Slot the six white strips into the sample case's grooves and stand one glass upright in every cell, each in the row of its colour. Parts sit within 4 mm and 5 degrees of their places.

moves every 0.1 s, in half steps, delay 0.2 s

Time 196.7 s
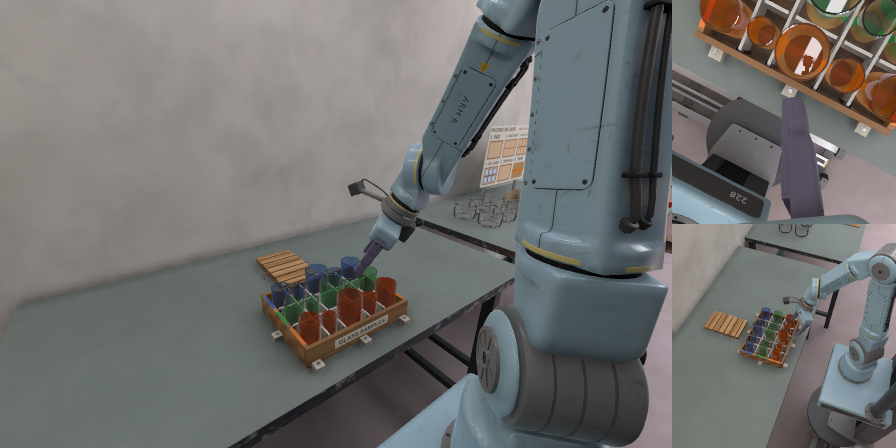C520 R518567385453587516530499595072e556460326

hold
hold
hold
hold
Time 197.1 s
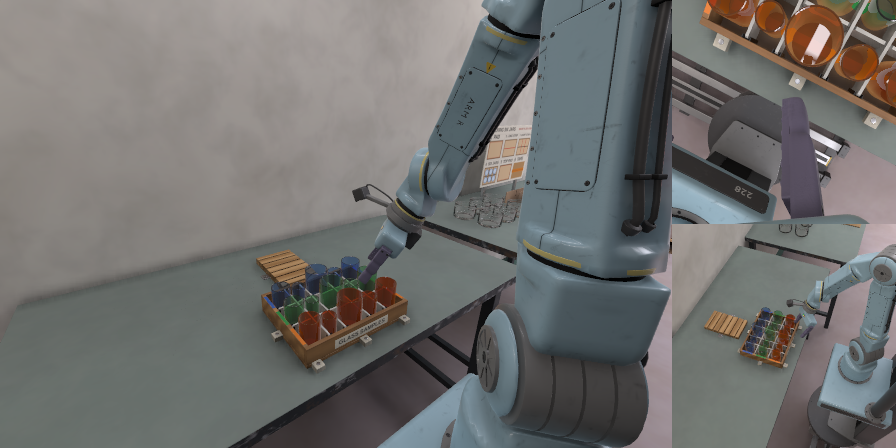C520 R519569381453587515530500595072e555460324

hold
hold
hold
hold
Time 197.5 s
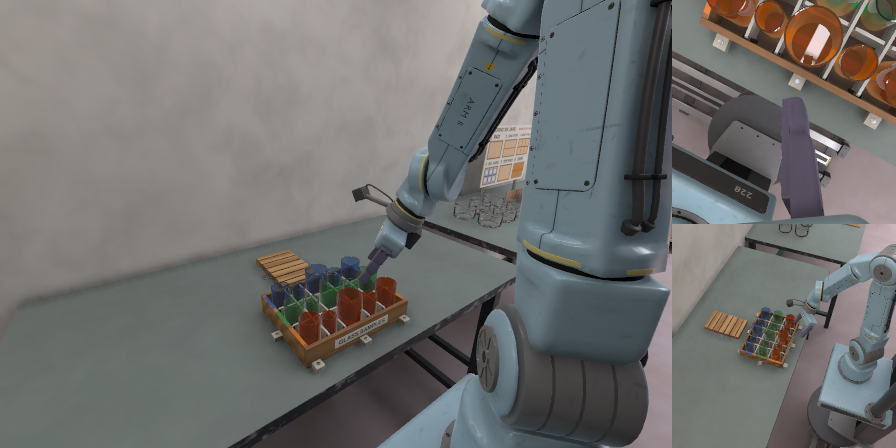C520 R519569381453587515530500595072e555460324

hold
hold
hold
hold
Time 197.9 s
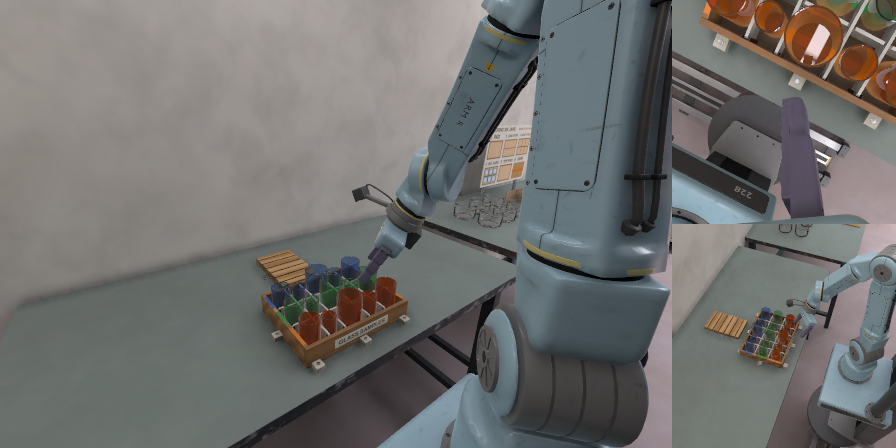C520 R519569381453587515530500595072e555460324

done
